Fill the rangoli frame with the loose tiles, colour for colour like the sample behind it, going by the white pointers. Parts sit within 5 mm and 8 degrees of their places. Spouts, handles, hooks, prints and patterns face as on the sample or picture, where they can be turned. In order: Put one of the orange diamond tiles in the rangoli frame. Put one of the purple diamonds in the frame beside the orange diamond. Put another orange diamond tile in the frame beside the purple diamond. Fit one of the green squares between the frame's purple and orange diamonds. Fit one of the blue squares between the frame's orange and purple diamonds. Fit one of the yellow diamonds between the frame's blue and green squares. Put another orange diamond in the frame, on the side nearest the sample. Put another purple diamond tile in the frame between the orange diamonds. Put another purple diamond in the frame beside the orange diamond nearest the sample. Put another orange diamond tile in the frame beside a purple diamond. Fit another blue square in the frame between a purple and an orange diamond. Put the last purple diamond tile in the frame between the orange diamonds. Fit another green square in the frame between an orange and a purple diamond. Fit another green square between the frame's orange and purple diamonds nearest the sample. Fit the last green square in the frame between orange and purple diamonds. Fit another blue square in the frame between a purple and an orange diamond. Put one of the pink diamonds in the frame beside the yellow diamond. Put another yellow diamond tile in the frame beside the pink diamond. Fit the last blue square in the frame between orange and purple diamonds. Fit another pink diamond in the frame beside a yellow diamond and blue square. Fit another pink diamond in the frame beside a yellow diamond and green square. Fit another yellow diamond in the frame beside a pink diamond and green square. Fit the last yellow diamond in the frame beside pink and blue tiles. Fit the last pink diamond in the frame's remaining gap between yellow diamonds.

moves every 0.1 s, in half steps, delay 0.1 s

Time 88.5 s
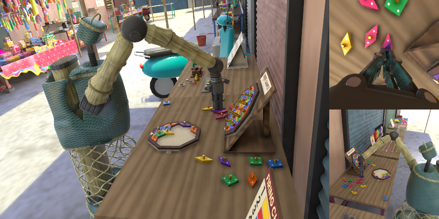C524 R549656579500600500524500403006e458532541

R433498421499470502500e440494416
R433500421500470500500
R433498421500470500500
R433498421499470502500
R433498421499470502500e430510422
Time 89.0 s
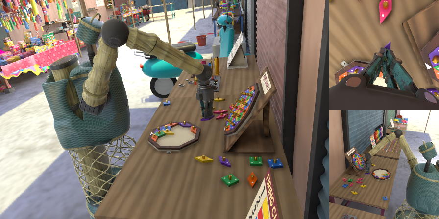C524 R531656558500600501551501414006e441531518

R434498420499470502500e426514422
R434498420499470502500e422518425
R435498422497470501500e420520428
R442500431497472501500
R451502442499474502500
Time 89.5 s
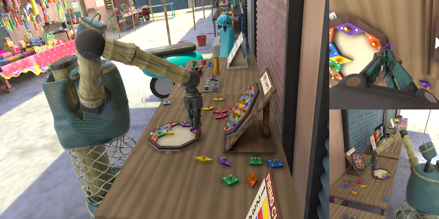C524 R513656537501600501574500432006e419537498

R467514460499480502500
R481522476499486502500
R492522489
R499516497
R500510500498500499500
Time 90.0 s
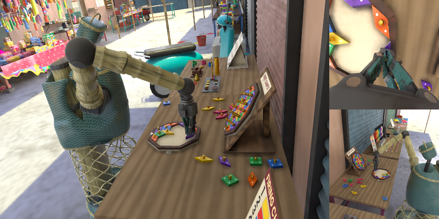C524 R508661531499600500581501441006e415540492

hold
R499500502
hold
hold
hold
R502502501500490500500
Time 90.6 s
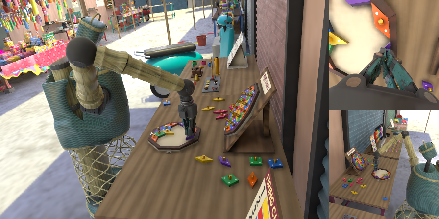C524 R508662531500600500581500441006e415540492

R501506503500480500500e500520482
R501510503
R500510500502496501500
R502508501
R503508499
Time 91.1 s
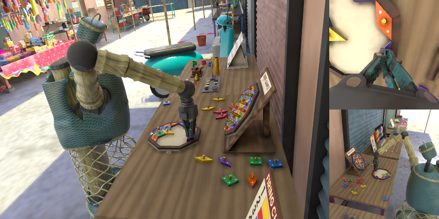C524 R508664531499600501586501449006e416544490

R503510499
R501510498498500499510
R500504500498500499509
hold
hold
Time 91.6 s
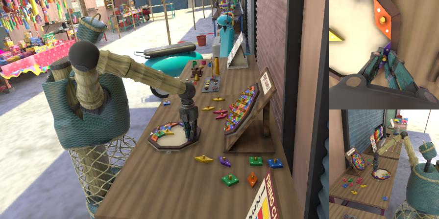C524 R509666531500600500586500449015e418544490

R500496500
R499480502
R501462498500500500511
R506460485500498500500
R512468465500496500500
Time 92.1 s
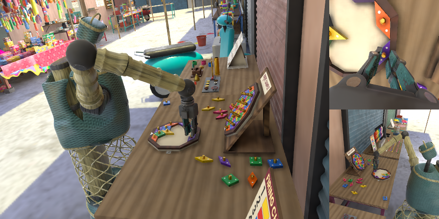C524 R509660530500600500586500450026e414542490

R521484443500496500500e484522475
R528496426500496500500
R534500414500494500500
R537500409500494500500
R540500408500494500500e509534475
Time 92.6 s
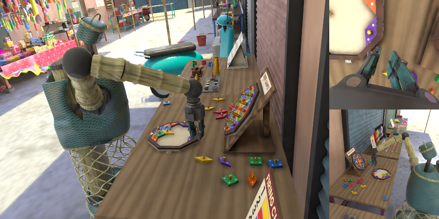C524 R517658509500600501589501454026e412550484

R542500409500494500500e512536477
R545500411498494499500e519532485
R546500413498494499500e524530488
R548500414498494499500e532528492
R552500415498494499500e537528495
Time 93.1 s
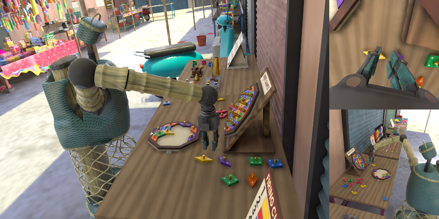C524 R529658484499600501591501459026e418559479

R554500415498494499500
R556500416498494499500
R557500419499492497500
R560500421499494497500
R558500424498494499500
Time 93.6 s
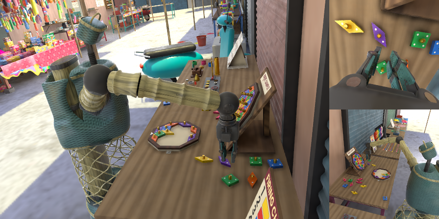C524 R545658460499600501593501464026e432567480

R559500432498494499500
R552500441498494499500
R542502455497494496500e546534511
R529512470497496496500e532532503
R517524484498498499500
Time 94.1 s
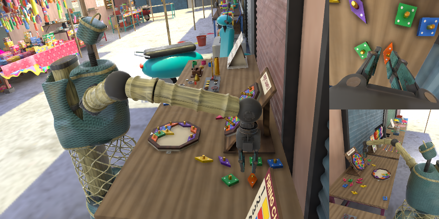C524 R557659445500600501595501469026e446577483

R507522495498498499500
R504512502
R499502502
hold
hold
R503514504
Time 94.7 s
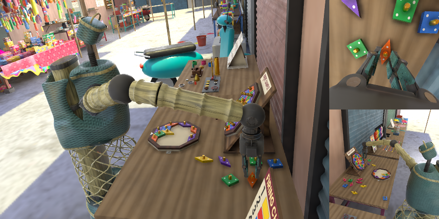C524 R558663444500600500595500470026e448579483

R506526506500498500500
R505526503
R502516501
hold
hold
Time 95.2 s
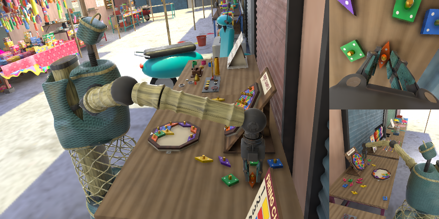C524 R559668445500600500596500471026e450581483

R499498502500500500474
hold
hold
hold
R501494503
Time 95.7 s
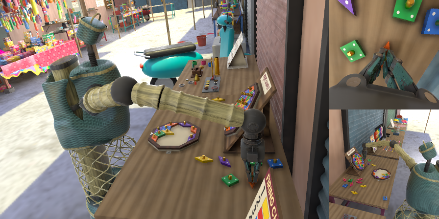C524 R559668445500600501596500471006e450582483

R501478503
R498460504
R487450516498508499500
R475448530498516499500
R458460545499522502500
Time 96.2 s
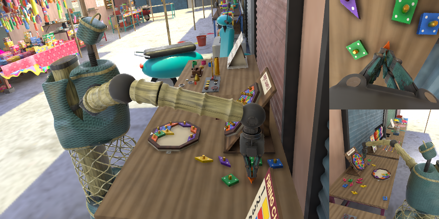C524 R557661447500600500594500467006e445575483

R447478558501526503500e439456488
R438490569502528501500e432458484
R434496574502530501500e431456488
R432496577499530502500e437456496
R432496577499530502500
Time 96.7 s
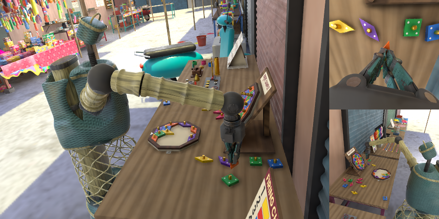C524 R542657464501600500583499444006e427562481

R432496577501530503500
R432498577502530501500
R432500577502530501500e450460509
R432498577501530503500e454460514
R432496577501530503500e458458519
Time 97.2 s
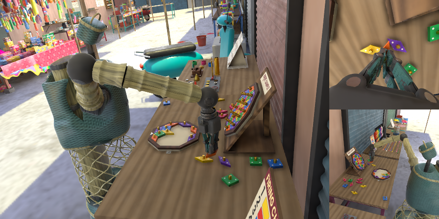C524 R523657485501600500564499423006e412550483

R434498578501530503500e460454524
R434498578499530502500e464454529
R436498574499528502500e467454532
R446498559502524501500e476456533
R459498548502518501500e493446551
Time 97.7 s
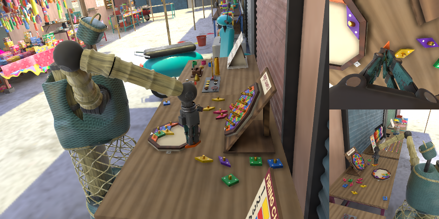C524 R505656505500600499541499409006e402537491

R466500543502516501500e512424584
R466498543499516502500e522416604
R461498547499520502500e521420613
R459506546500524500500e521434606
R471516534500520500500e524458578
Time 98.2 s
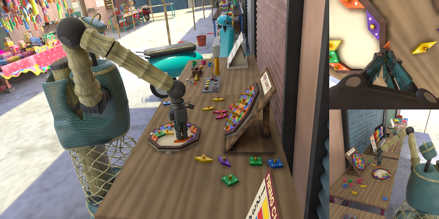C524 R494657517500600500524500403006e407517518

R483524520500512500500e524482540
R492524507
R497516501
R499508502
hold
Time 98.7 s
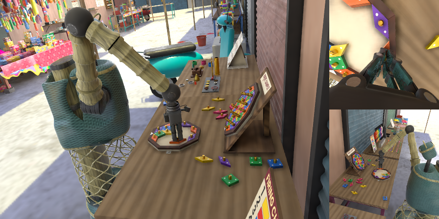C524 R491662521500600500516500401006e411515523

hold
R500500500
hold
hold
R499504502
R499510502
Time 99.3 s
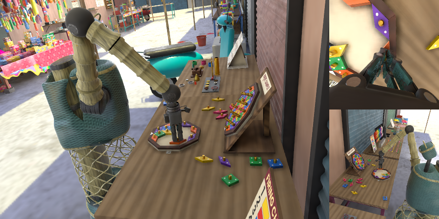C524 R491663521500600500516500401006e412516523

R501514498
R500514496
R499512497
R500508500500500500510
R500504500500500500509
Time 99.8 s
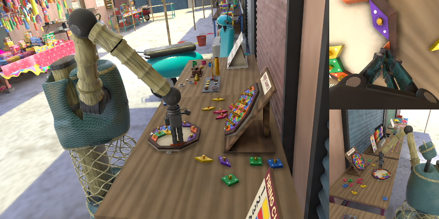C524 R491666520500600500516500401008e415517522

hold
hold
R500496500
R500478500
R503462499500502500503
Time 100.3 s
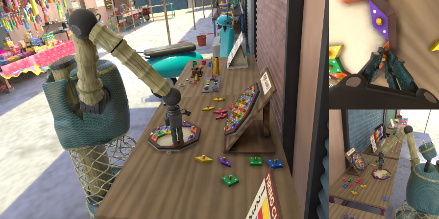C524 R491665520500600500516500401015e413516522

R509458487500506500500
R521466468500512500500
R537484447500518500500
R549498433500522500500
R561500424500524500500e541528474
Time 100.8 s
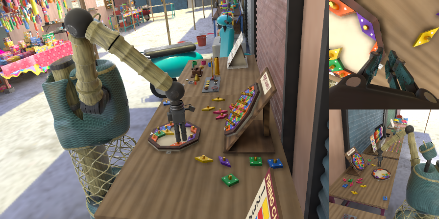C524 R499658509500600501503501400018e413517520

R566500422500524500500e548532473
R573500423498524499500e554534479
R577500428498524499500e559536484
R580500431498524499500e562538485
R582500435498524499500e566540487
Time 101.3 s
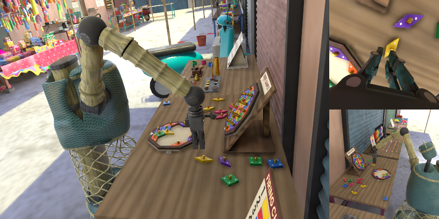C524 R519658489500600501480501402018e428527514

R586502441498522499500e568544491
R592502447498524499500e573548496
R595500453498524499500
R598500457498524499500
R598500464499524497500
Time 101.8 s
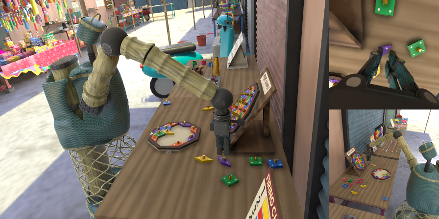C524 R544658473499600501458500409018e449541513

R600500469499522497500
R603500473498522499500
R604502478498524499500
R602504484499524497500
R596502490499524497500
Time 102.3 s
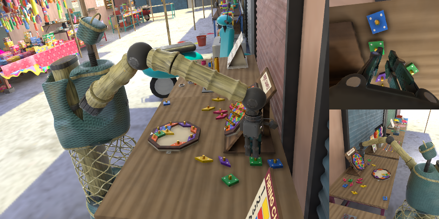C524 R571658465499600501439500421018e471562516

R584500495498522499500
R569502498498520499500
R546514502499516497500
R526522502499512497500
R511518501
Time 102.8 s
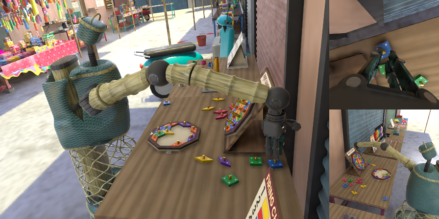C524 R587661464500600501426500432018e484581520

R504510502498502499500
R499504502
hold
hold
hold
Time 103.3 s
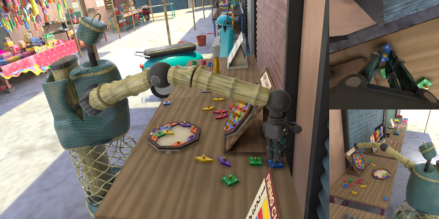C524 R588662464500600500426500433018e484582520

R498502499
R496508500
R496516500
R498518499
R500518500
R499514502
